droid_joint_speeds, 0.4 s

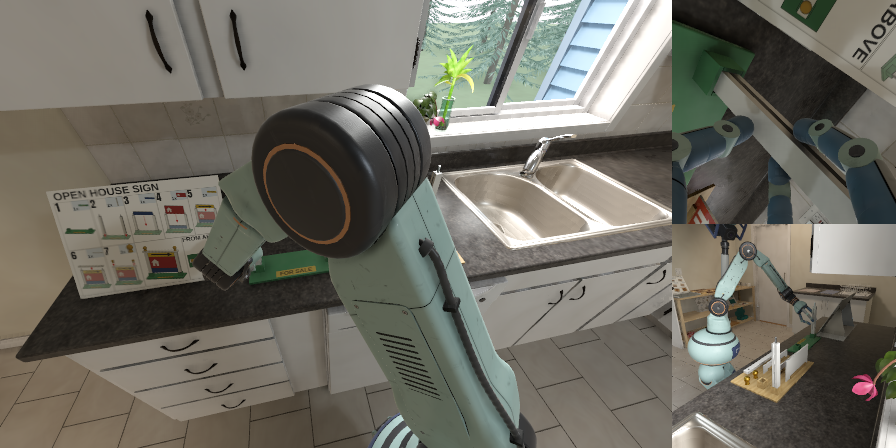R joints -19 19 117 81 -37 -51, 571 51 135, 71 -36 -61, 56 -24 80, 32, tips 0 -34 147, 18 6 151, -18 6 151. Torso joints 285. Base. Head -37 41. Camera 39 159 634, 60 -45 -66, -60 -80 0

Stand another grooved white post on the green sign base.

[-0.08, -0.34, 0.28, 0.14, -0.05, -0.10, 0.61, 0.000, 0.000, 0.000, 0.024, 0.023, -0.008, -0.024, 0.024, -0.008, 0.000, 0.000, 0.000, 0.000, 0.00, 0.00]
